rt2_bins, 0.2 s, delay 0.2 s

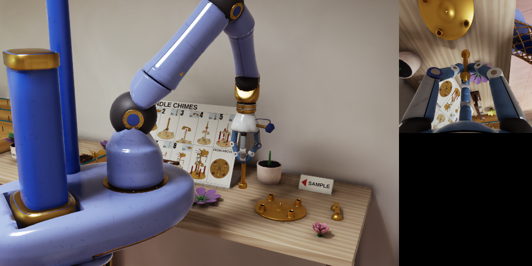R 464 79 160, -1 0 -100, -97 25 1, 8, tips 0 -12 146, 10 6 146, -10 6 146. Base. Camera -344 -932 598, 52 81 -27, 85 -53 1

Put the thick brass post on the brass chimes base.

0 149 104 122 127 129 137 255 128 128 128 128 128 128 128 128 128 128 128 128
